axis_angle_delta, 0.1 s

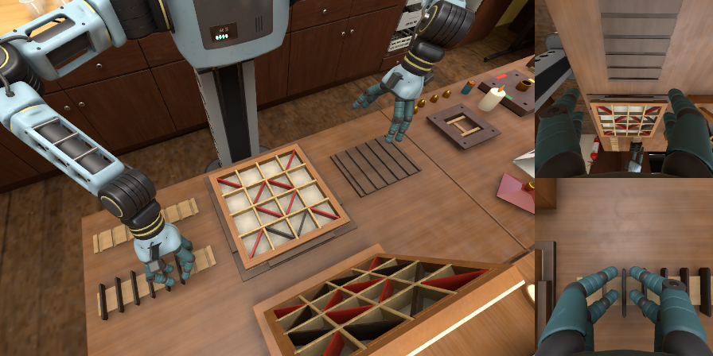R 552 -344 46, 39 0 -92, 0 -100 0, 14, tips 19 -16 131, 19 15 131, -19 15 131, -19 -15 131. L 448 231 172, 0 -30 -95, 100 0 0, 112, tips 19 66 131, 19 -66 131, -19 -66 131, -19 66 131. Base. Camera 767 -214 622, -51 22 -83, 42 91 -1

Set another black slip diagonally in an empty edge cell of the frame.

right position: -0.1 0.1 -1.4; rotation: -0.48 0.38 0.79 0.1; gripper: 1.5; thumb: 0.0 0.0 0.0; index: 0.0 0.0 0.0; middle: 0.0 0.0 0.0; ring: 0.0 -0.1 0.0
left position: 0.0 0.0 0.0; thumb: 0.0 0.0 0.0; index: 0.0 0.0 0.0; middle: 0.0 0.0 0.0; ring: 0.0 0.0 0.0
base: 0.0 0.0 0.0
